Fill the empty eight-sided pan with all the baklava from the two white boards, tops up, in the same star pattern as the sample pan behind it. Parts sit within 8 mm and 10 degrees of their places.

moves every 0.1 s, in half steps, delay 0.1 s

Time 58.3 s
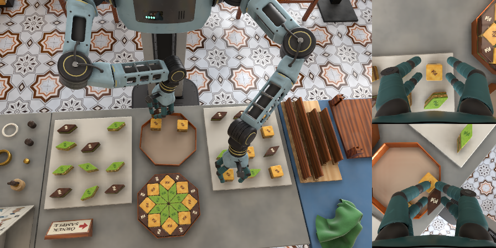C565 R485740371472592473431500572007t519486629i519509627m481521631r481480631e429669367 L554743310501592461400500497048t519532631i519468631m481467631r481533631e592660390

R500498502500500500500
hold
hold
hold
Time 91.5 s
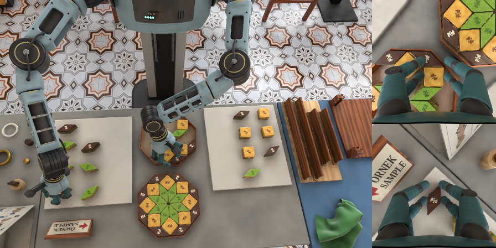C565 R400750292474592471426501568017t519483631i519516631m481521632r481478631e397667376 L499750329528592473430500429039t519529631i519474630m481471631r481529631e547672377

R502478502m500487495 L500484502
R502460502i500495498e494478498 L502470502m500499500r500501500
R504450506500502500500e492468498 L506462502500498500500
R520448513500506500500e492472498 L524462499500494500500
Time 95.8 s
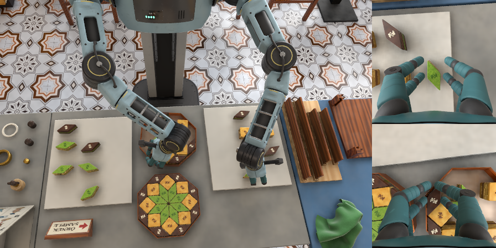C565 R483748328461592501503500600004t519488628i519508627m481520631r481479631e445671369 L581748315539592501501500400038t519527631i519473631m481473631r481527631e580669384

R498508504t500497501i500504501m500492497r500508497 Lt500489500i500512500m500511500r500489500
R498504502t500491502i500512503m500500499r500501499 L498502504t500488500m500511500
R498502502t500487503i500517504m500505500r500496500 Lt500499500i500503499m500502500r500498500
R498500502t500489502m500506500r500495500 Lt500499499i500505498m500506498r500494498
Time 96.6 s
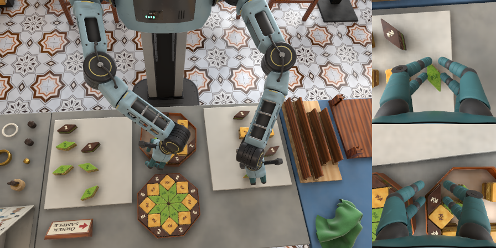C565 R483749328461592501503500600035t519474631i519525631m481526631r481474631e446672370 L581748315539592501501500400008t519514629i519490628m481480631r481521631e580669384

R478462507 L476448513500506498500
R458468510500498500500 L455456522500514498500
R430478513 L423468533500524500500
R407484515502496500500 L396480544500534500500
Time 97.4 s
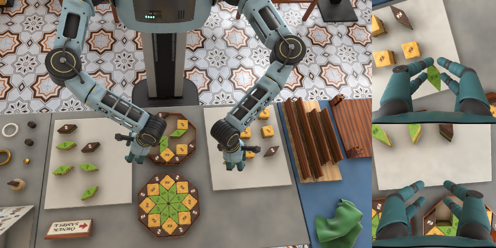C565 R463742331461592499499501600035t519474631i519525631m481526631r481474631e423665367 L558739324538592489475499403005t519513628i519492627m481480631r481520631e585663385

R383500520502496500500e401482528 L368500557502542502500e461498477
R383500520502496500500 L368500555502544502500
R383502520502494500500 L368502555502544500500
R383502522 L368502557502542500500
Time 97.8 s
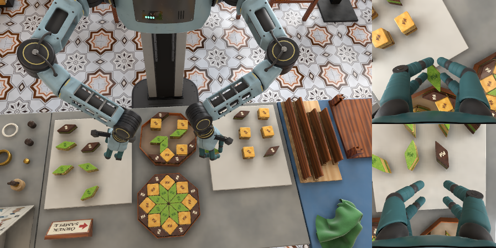C565 R444742334462592498496501600035t519474631i519525631m481526631r481474631e406662371 L537739332535592481453500412005t519513628i519492627m481480631r481520631e580663382

R385504522502494502500 L370504557500542500500
R391506520 L376506553500540502500
R413506517500496502500 L400506544500534502500
R436504512 L427504533500524502500
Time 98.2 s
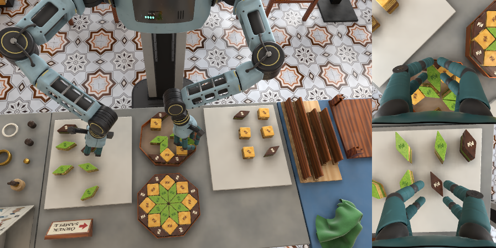C565 R425743337462592497493500600035t519474631i519525631m481526631r481474631e391660379 L516739341530592474434500425005t519513628i519492627m481480631r481520631e570665378

R464500507 L459502520500514502500
hold
R496498502
hold
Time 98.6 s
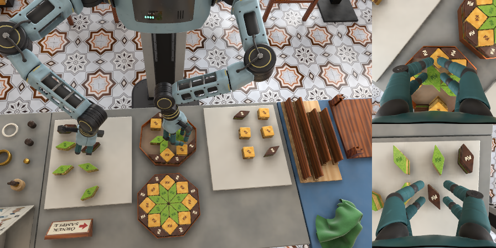C565 R419743338462592497492500600035t519474631i519525631m481526631r481474631e386660384 L508740343527592472428500431005t519513628i519492627m481480631r481520631e564666377

hold
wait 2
R504498502 L506500502
hold
hold
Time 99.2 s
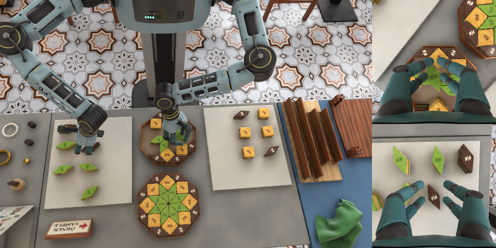C565 R419743338461592497492500600035t519474631i519525631m481526631r481474631e386660384 L509740343527592472428500431005t519513628i519492627m481480631r481520631e564666377

hold
hold
R502506502500494500500t500499500i500502500m500501500r500499500 L498504504
R502512502500490500500 L498512504
R500522502500490500500 L498528504
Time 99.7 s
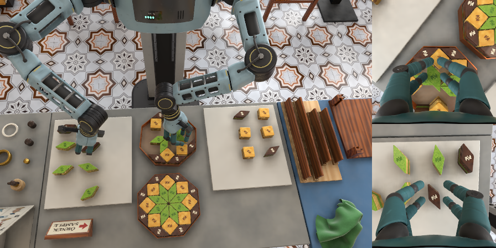C565 R419743338461592497492500600035t519474631i519526631m481526631r481474631e386660383 L509740344527592472428500431005t519513628i519492627m481480631r481520631e565666377

R500526502 L500542504
R500526502 L500544502
R502522502 L500540502500500500500
R502516502 L502528502
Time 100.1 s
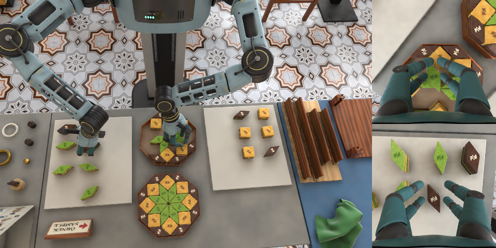C565 R419747338461592495488500599038t519473631i519527631m481527631r481473631e387662383 L508746344527592472428500431005t519513628i519492627m481480631r481520631e563669377

R502510502t500506500i500494500m500495500r500506500 L502516502t500501500i500499500r500489496
R502506502t500512500i500488500m500489500r500512500 L502508502t500503501i500496502m500507498r500493498
R502504502m500489500 Lt500509502i500488503m500500499r500500499
Rt500505500i500495500m500494500r500505500 L500502502t500512502i500483504m500495500r500505500
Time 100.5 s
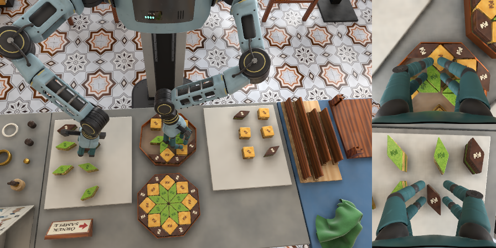C565 R419750338462592495487500599029t519478631i519523631m481523631r481477631e387663383 L508750344527592472428500431007t519514629i519491627m481479631r481521631e562670378

R502498502i500498500m500499500r500502500 Lt500510502m500495500r500505500
R500492502t500502499i500496499m500494498r500507498 L500494502m500495501r500505501
R500480502t500506498i500491497m500489497r500512496 L502484502r500503501
R500464502t500508497i500489496m500485495r500515495 L502470502r500501500
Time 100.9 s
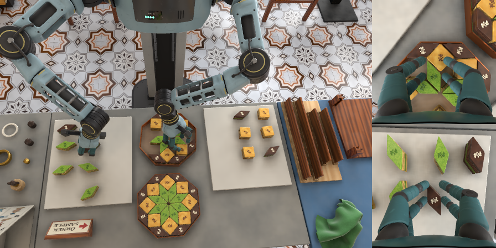C565 R419750338462592495487500599017t519484631i519517631m481522632r481479632e387663383 L508750344527592472428500431033t519526631i519476631m481475631r481525631e562671378

R504450504i500491496r500515495e494476502 L506462504500498500500m500499500
R516448509500494500500 L520462511500494500500m500501500
R533456515500488500500i500498499 L543468522500486500500m500501500
R557470522500480500500 L573478535500476500500
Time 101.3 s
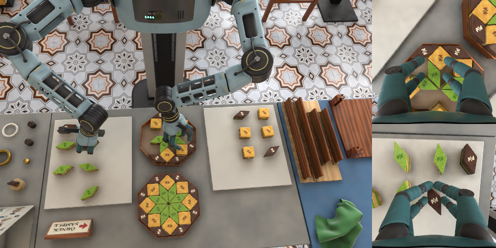C565 R419743338462592495487500599000t519491628i519507627m481521631r481480631e386659384 L509745344527592472429500430035t519526631i519475631m481473631r481526631e564668377

R577480531500474500500 L600486546500468500500
R591486535500470500500 L616490554500462500500
R595490539500468500500 L624492560500460498500
R595494539502468500500 L624494562502458498500
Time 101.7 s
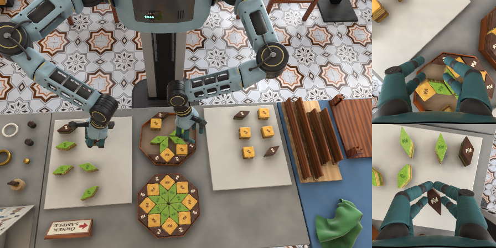C565 R430739342463592489474501597000t519491628i519506627m481521631r481480631e388658381 L522742351531592476440499420035t519526631i519475631m481474631r481526631e576666381

R596498541502468500500 L624498562502458498500
R595500539500468500500e559502464 L624500562502458498500e594486565
R596500541500466500500 L624502562502458500500e589486573
R595500539500466500500 L624502562502458500500e583484579
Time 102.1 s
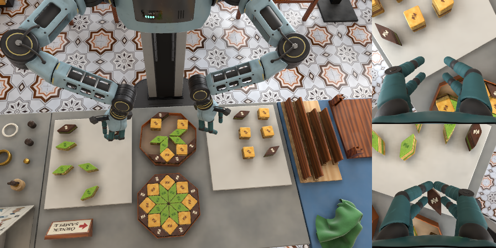C565 R445739348465592483457500590000t519491628i519506627m481521631r481480631e396660376 L542741360535592484459499409035t519526631i519475631m481474631r481526631e592665390

R596502541500466500500 L622504562502458498500
R593504539500468498500 L620504562502460498500
R589506537500470498500 L614506558500462498500
R573506531500474498500 L594506549500468498500
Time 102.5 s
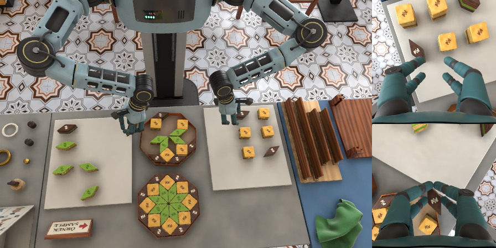C565 R461739354468592477441500581000t519491628i519506627m481521631r481480631e407660370 L562742370538592492481500402035t519526631i519475631m481474631r481526631e606662404

R553504524500482500500 L567504538500476498500
R529502515500488500500 L539502523
L516500511502492498500
R502500502
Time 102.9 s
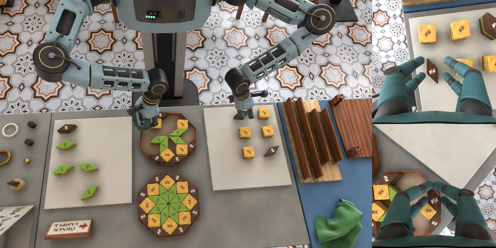C565 R471740358471592473432500573000t519491628i519506627m481521631r481480631e416662368 L575743377539592498496499400035t519526631i519475631m481474631r481526631e612661416

L500498502
L500498502500500500500
hold
hold
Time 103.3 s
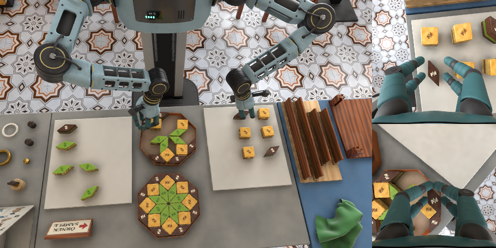C565 R472740358472592473431500572000t519491628i519506627m481521631r481480631e416662368 L576743377539592499498500400035t519526631i519475631m481474631r481526631e612661416

hold
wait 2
R496500500 L496498500
hold
hold
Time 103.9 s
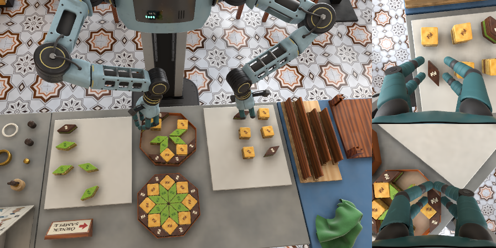C565 R472740358472592473431500572000t519491628i519506627m481521631r481480631e416662368 L576743377539592499497500400035t519526631i519475631m481474631r481526631e613661417

L496500502
hold
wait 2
R498504502 L500504502t500501500i500498500m500499500r500501500
R498512502 L500512502
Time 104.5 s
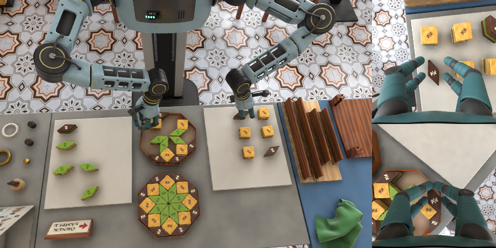C565 R472740358472592473431500572000t519491628i519506627m481521631r481480631e416662368 L576743377539592499497500400035t519526631i519475631m481474631r481526631e612661416

R498528500 L500522502
R498540500 L500528502m500499500
R498544500 L498526502
R498540502 L498522502
